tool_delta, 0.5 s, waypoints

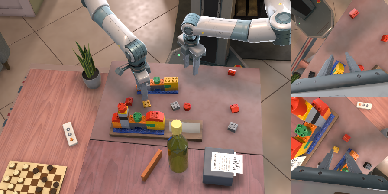R -134 1250 972, 0 100 0, -37 0 93, 50. L 86 1238 1080, -1 100 -1, 60 0 -80, 50. Base. Camera 1323, -8 80 60, 100 10 0

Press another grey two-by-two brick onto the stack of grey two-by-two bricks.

R388412522500500500500 L658583526500501442500 B500500500
